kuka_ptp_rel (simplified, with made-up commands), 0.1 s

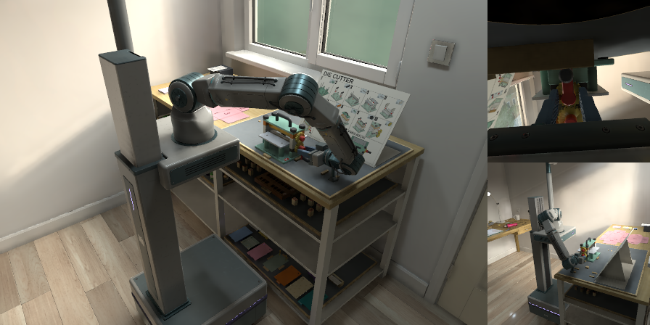R joints 69 78 30 83 18 86 35, 427 -201 66, 1 98 -21, -100 1 -1, 30. Torso joints 587. Base. Camera -489 -985 738, 53 67 -52, 78 -62 -2

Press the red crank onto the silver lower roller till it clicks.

PTP_REL {A1 0.16, A2 -0.09, A3 -0.21, A4 -1.70, A5 -0.06, A6 1.82, A7 0.32}
GRIP(36.9)
